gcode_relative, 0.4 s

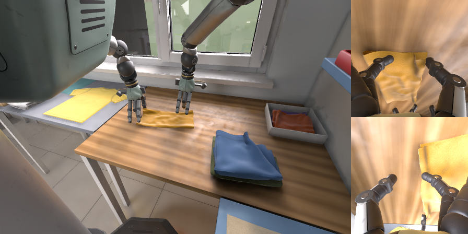R 579 -231 47, 3 9 -100, -99 15 -2, 46, tips 0 -33 145, 23 103 129, 0 31 147, -23 102 129. L 534 -5 29, -1 -15 -99, 99 -11 1, 58, tips 0 39 145, 23 -103 129, 0 -37 147, -23 -103 129. Base. Camera -160 -244 482, 81 8 -58, 6 -100 -5

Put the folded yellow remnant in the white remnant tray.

T1 G91 G1 X-14.3 Y15.2 Z18.4 A-0.7 B0.3 C-13.7 S33.6
T1 M100 (thumb) 0.0 3.0 -0.6
T1 M100 (index) 0.0 0.3 0.7
T1 M100 (middle) 0.0 -4.5 -0.7
T1 M100 (ring) 0.0 -0.1 1.1
T2 G91 G1 X12.8 Y31.6 Z19.6 A0.0 B0.0 C-0.2 S58.2
